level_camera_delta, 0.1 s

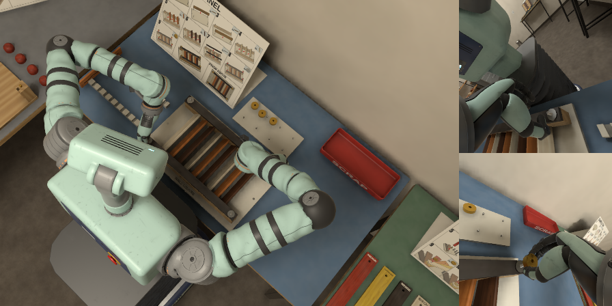R 212 1372 418, 0 100 0, 99 0 15, 20, tips 13 23 104, 20 56 105, 6 55 105. L -197 1364 513, 0 100 0, 27 0 96, 20, tips 14 -17 91, 14 -62 92, 5 -36 62. Base. Camera 2305, 5 95 32, 100 -5 0

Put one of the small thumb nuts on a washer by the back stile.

R499502500500500500485t501512497i499493498m500494498 L500500500500500500501t500500500i500500500m500500500
